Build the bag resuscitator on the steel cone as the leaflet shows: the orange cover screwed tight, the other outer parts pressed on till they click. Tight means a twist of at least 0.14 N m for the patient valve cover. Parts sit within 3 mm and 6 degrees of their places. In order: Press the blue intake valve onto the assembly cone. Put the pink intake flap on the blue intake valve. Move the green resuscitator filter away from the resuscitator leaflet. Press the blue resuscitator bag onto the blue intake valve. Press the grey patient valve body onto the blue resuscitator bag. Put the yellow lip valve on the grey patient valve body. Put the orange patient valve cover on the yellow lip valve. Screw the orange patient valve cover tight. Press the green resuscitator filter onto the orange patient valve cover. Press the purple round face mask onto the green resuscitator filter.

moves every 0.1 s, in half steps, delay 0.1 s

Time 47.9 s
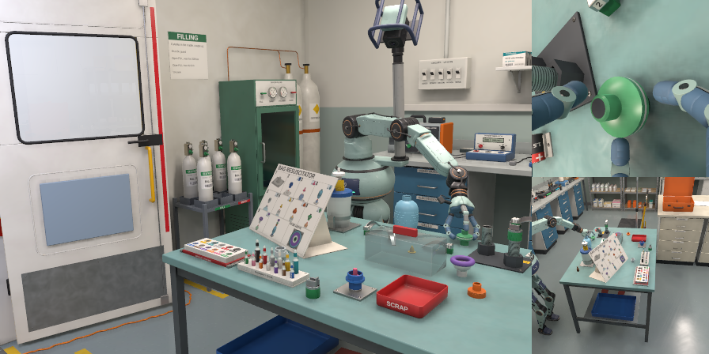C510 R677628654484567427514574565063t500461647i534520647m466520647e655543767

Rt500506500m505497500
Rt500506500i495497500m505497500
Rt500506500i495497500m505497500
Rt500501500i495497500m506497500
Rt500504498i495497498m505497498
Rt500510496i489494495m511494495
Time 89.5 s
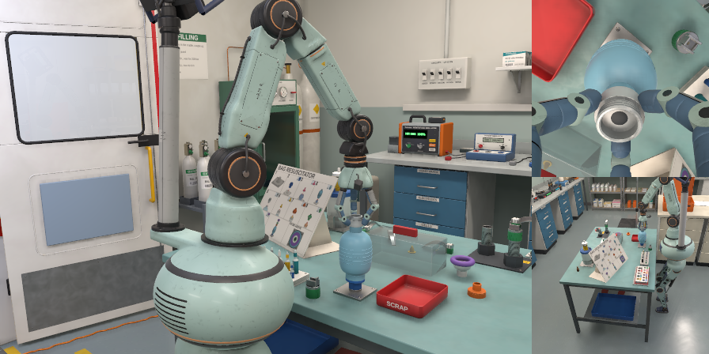C510 R558585558501600499419501558035t500474646i521513645m478513645e507455541

R500498500
R500498500
R500498500
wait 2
R500500500t500511496i486492494m513492494
R500502500t500501500i499500500m501500500
Rt500498500i502501500m498501500
Rt500496500i503502500m497502500
Rt500491500i509505500m492504500
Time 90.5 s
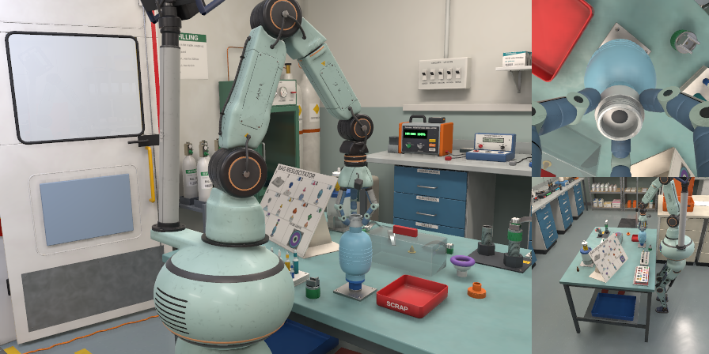C510 R558585558501600499419501558039t500472646i523514646m477514646e506455541

Rt500490500i510505500m491505500
Rt500494500i507503500m493503500
Rm497501500
hold
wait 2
R500468500t500511500i490495500m510495500
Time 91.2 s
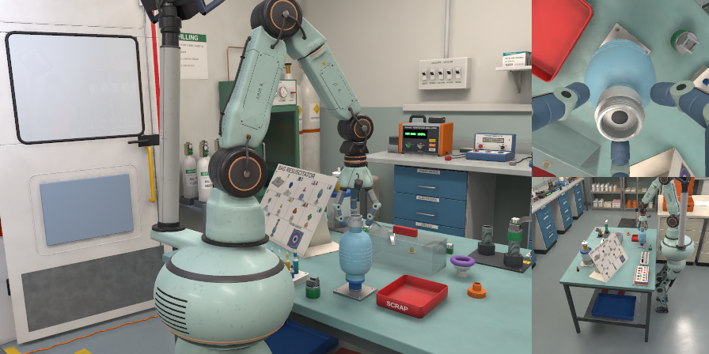C510 R558585558501600499419501558058t500462646i532518646m468518646e507455541

R505438504500502500500
R523438526500516500500t500512500i490494500m510494500
R544458554502530499500t500502500i498499500m502499500
R561486574502542499500t500508497i489494496m510494496
R570506581502550499500t500501500i498499500m501499500
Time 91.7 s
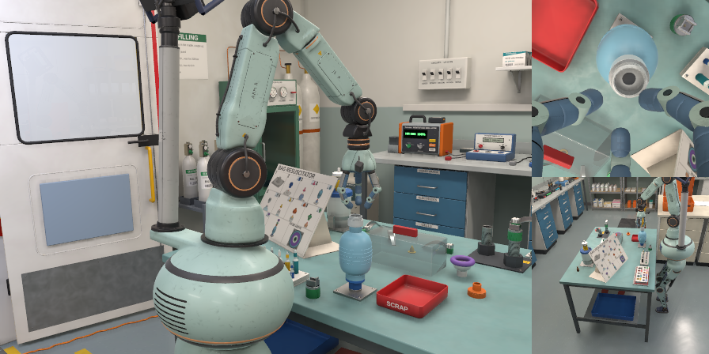C510 R563574564501600500426501567035t500475646i522513646m478513646e502454540

R571516583503558501500t500509497i489494496m510494496
R571516583504566500500t500501502i501500502m499500502
R571514583504572498500t500504499i494496498m506497498
R571514583504574498500t500496502i503502502m496502502
R569514584505576497500t500498501m498501502
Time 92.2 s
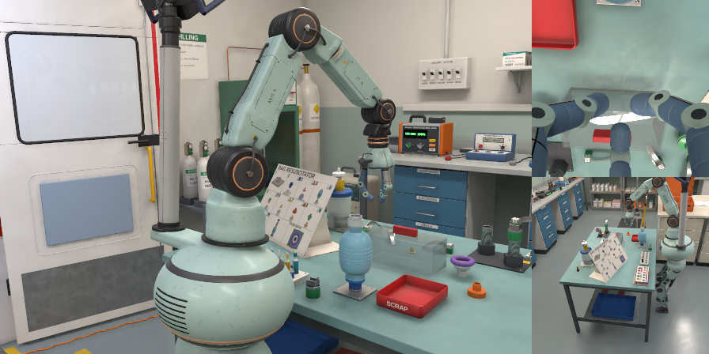C510 R581576586501600500473500596022t500480646i516509645m484509645e520462552

R567514580505578497500i504502502
R565516577506578499500
R564518575506578499500
R564522575506578499500
R564526575506580499500
